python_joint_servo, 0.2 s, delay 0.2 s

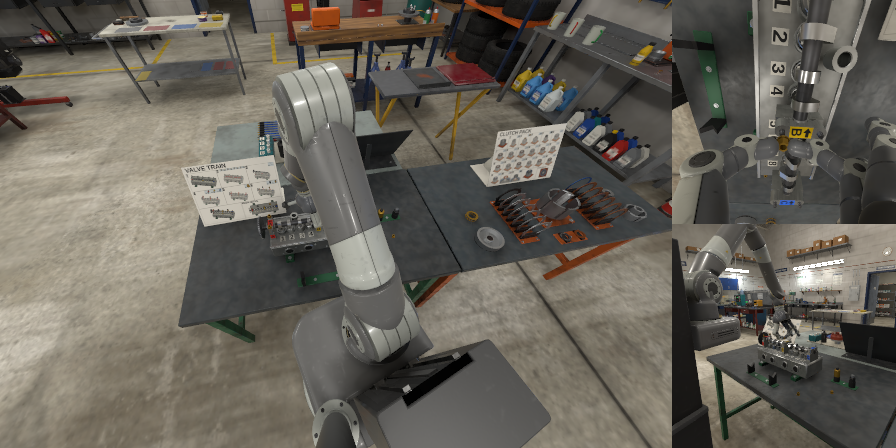R joints -3 34 -5 114 -23 38 14, 548 -57 203, -1 -17 -98, 97 -23 3, 9, tips 0 -18 158, 30 109 169, 0 14 160, -30 109 169. Torso joints 901. Base. Head -26 55. Camera 5 125 959, 52 -25 -82, -44 -90 0
arm.servo_j([-0.059, 0.588, -0.091, 1.994, -0.403, 0.669, 0.237])
arm.gripper.move(0.009)
arm.move_thumb(0.000, -0.018, 0.158)
arm.move_index(0.030, 0.109, 0.169)
arm.move_middle(0.000, 0.014, 0.160)
arm.move_ring(-0.030, 0.109, 0.169)
torso.move(0.901)
base.move(0.000, 0.000, 0.000)
head.move(-0.459, 0.957)

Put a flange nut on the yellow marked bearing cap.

arm.servo_j([-0.060, 0.602, -0.093, 1.999, -0.400, 0.646, 0.248])
arm.gripper.move(0.000)
arm.move_thumb(0.000, -0.016, 0.156)
arm.move_index(0.030, 0.110, 0.168)
arm.move_middle(0.000, 0.011, 0.158)
arm.move_ring(-0.030, 0.110, 0.168)
head.move(-0.457, 0.958)
